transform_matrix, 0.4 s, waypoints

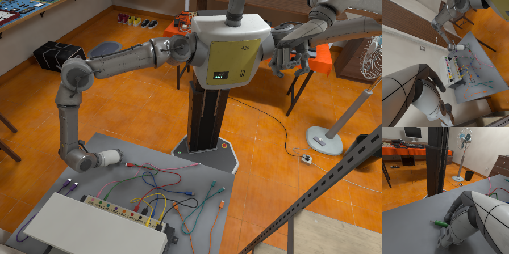R 246 -588 3, -43 -10 -90, -15 99 -4, 7, tips 17 34 122, 18 67 123, 7 47 80, -11 43 71. L 442 32 566, 51 1 -86, 13 99 8, 17, tips 16 -27 122, 18 -74 123, 7 -47 80, -11 -44 71. Base. Camera 879 -369 923, -63 17 -76, 21 98 4
right matrix: -0.893 -0.146 -0.426 0.246 -0.115 0.988 -0.098 -0.588 0.435 -0.039 -0.899 0.003; gripper: 0.007; thumb: 0.017 0.034 0.122; index: 0.018 0.067 0.123; middle: 0.007 0.047 0.080; ring: -0.011 0.043 0.071
left matrix: -0.853 0.129 0.505 0.442 0.153 0.988 0.007 0.032 -0.498 0.083 -0.863 0.566; gripper: 0.017; thumb: 0.016 -0.027 0.122; index: 0.018 -0.074 0.123; middle: 0.007 -0.047 0.080; ring: -0.011 -0.044 0.071
base: 0.000 0.000 0.000

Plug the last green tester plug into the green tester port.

right matrix: -0.888 -0.158 -0.431 0.246 -0.124 0.987 -0.106 -0.589 0.442 -0.041 -0.896 0.001; gripper: 0.001; thumb: 0.018 0.038 0.122; index: 0.018 0.064 0.124
left matrix: -0.858 0.118 0.499 0.443 0.142 0.990 0.011 0.031 -0.493 0.080 -0.866 0.566; gripper: 0.012; thumb: 0.016 -0.030 0.121; index: 0.018 -0.071 0.123
base: 0.000 0.000 0.001
